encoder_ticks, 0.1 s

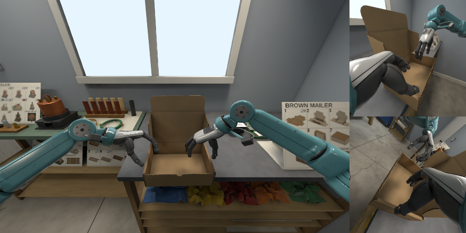R joints 88 37 -63 94 95 -75 -29, 550 -107 903, 1 -1 -100, 16 99 0, 78, tips 15 0 125, 21 93 125, 4 93 125. L joints 71 47 -49 102 103 -58 14, 523 96 927, -34 -59 -74, -79 61 -12, 57, tips 15 -11 125, 21 -82 125, 4 -84 125. Torso joints 180. Base. Head 0 29. Camera 217 0 1259, 88 0 -48, 0 -100 0
3054,2472,1335,3117,3129,1192,1723,78,15,0,125,21,93,125,4,93,125,2857,2587,1485,3213,3225,1388,2209,57,15,-11,125,21,-82,125,4,-84,125,180,0,0,2048,2048,2374

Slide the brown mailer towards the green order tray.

3044,2495,1360,3060,3210,1119,1545,78,15,1,125,21,93,126,4,94,125,2943,2530,1449,3153,3200,1249,2081,60,15,-9,125,21,-84,125,4,-85,125,180,0,0,2048,2048,2375
